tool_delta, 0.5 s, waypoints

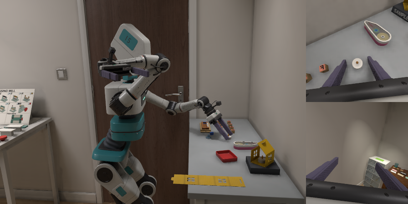R -88 121 999, 57 7 -82, -82 0 -57, 128. L 445 574 1488, 55 76 -33, -52 0 -86, 72. Base. Camera 1416, -1 23 97, 100 4 0

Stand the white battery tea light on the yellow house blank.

L499501503500500500460
